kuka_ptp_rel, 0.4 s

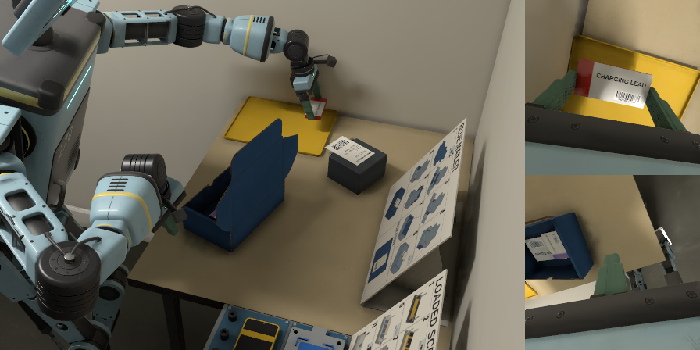R joints 99 52 -93 138 -109 74 -62, 346 -145 141, 14 22 -96, -49 -83 -26, 0. L joints 91 44 -79 46 80 -63 -8, 655 481 71, 29 1 -96, -18 -98 -7, 97. Torso joints 465. Base. Camera 627 -1142 1131, -6 77 -64, 100 8 0

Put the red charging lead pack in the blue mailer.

R: PTP_REL {A1 0.10, A2 -0.09, A3 0.07, A4 -0.02, A5 0.09, A6 0.09, A7 0.05}
L: PTP_REL {A1 3.26, A2 5.80, A3 -3.78, A4 26.80, A5 -9.51, A6 -7.73, A7 39.59}
L: GRIP(86.9)
